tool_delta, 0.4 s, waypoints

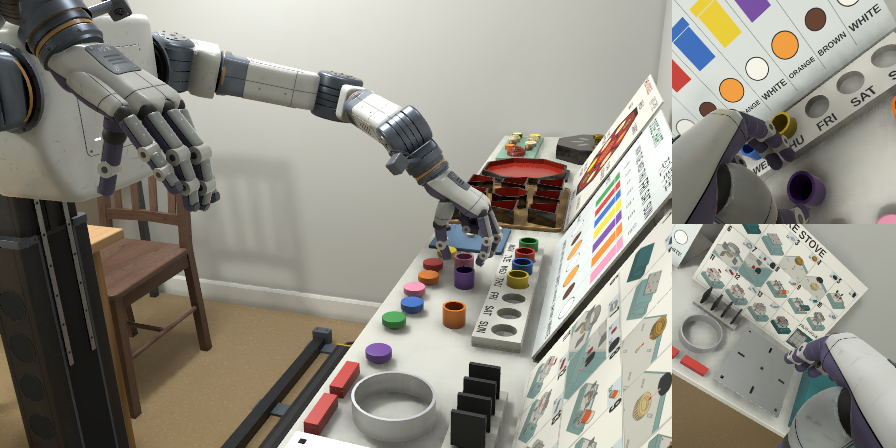R -180 157 576, 0 100 0, 92 0 -38, 96, tips 15 -12 123, 21 106 124, 4 106 125, -13 107 122, -28 104 102. L 192 400 963, 0 100 -1, -92 0 38, 41, tips 15 -19 124, 24 -75 126, 7 -75 125, -10 -40 66, -21 -39 59. Base. Camera 459, -2 33 94, 100 5 0

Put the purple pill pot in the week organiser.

R500500500 L500500521500500500500t500501500i500500500m500500500r500500500l499500500 B500500500
